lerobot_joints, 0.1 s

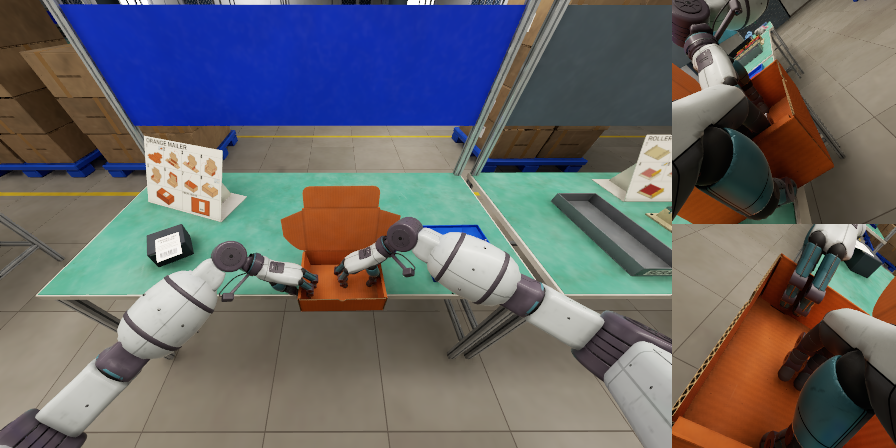R joints 56 43 -58 107 78 -63 -41, 563 -71 23, 0 0 -100, 4 100 0, 60, tips 22 17 153, 30 98 154, 5 98 154. L joints 30 40 -27 110 85 -67 -61, 526 111 27, 6 -28 -96, -2 96 -28, 13, tips 21 -49 152, 30 -83 153, 6 -84 153. Torso joints 515. Base. Head 0 45. Camera 170 1 690, 71 0 -71, 0 -100 0
{"right_j1.pos": 55.8, "right_j2.pos": 43.5, "right_j3.pos": -57.7, "right_j4.pos": 106.9, "right_j5.pos": 77.5, "right_j6.pos": -62.7, "right_j7.pos": -41.2, "right_grip.pos": 51, "right_thumb_x.pos": 21.7, "right_thumb_y.pos": 17.3, "right_thumb_z.pos": 153.0, "right_index_x.pos": 29.9, "right_index_y.pos": 98.0, "right_index_z.pos": 154.4, "right_middle_x.pos": 5.5, "right_middle_y.pos": 98.1, "right_middle_z.pos": 154.4, "left_j1.pos": 29.9, "left_j2.pos": 40.3, "left_j3.pos": -27.1, "left_j4.pos": 110.0, "left_j5.pos": 85.2, "left_j6.pos": -66.8, "left_j7.pos": -61.5, "left_grip.pos": 11, "left_thumb_x.pos": 21.5, "left_thumb_y.pos": -49.5, "left_thumb_z.pos": 151.7, "left_index_x.pos": 30.0, "left_index_y.pos": -82.6, "left_index_z.pos": 153.1, "left_middle_x.pos": 5.7, "left_middle_y.pos": -84.0, "left_middle_z.pos": 152.5, "t1.pos": 515.0, "forward.pos": 0.0, "left.pos": 0.0, "turn_left.pos": 0.0, "pan.pos": -0.1, "tilt.pos": 45.0}

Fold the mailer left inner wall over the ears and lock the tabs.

{"right_j1.pos": 55.1, "right_j2.pos": 43.5, "right_j3.pos": -57.8, "right_j4.pos": 106.2, "right_j5.pos": 77.6, "right_j6.pos": -61.8, "right_j7.pos": -42.2, "right_grip.pos": 49, "right_thumb_x.pos": 22.5, "right_thumb_y.pos": 19.4, "right_thumb_z.pos": 153.2, "right_index_x.pos": 29.9, "right_index_y.pos": 100.0, "right_index_z.pos": 155.4, "right_middle_x.pos": 5.5, "right_middle_y.pos": 98.1, "right_middle_z.pos": 154.9, "left_j1.pos": 30.2, "left_j2.pos": 40.1, "left_j3.pos": -27.2, "left_j4.pos": 110.0, "left_j5.pos": 85.2, "left_j6.pos": -66.9, "left_j7.pos": -61.3, "left_grip.pos": 0, "left_thumb_x.pos": 25.5, "left_thumb_y.pos": -80.5, "left_thumb_z.pos": 136.2, "left_index_x.pos": 29.7, "left_index_y.pos": -66.7, "left_index_z.pos": 148.1, "left_middle_x.pos": 5.8, "left_middle_y.pos": -78.8, "left_middle_z.pos": 150.8, "t1.pos": 514.4, "forward.pos": 0.1, "left.pos": 0.0, "turn_left.pos": 0.0, "pan.pos": -0.2, "tilt.pos": 45.0}
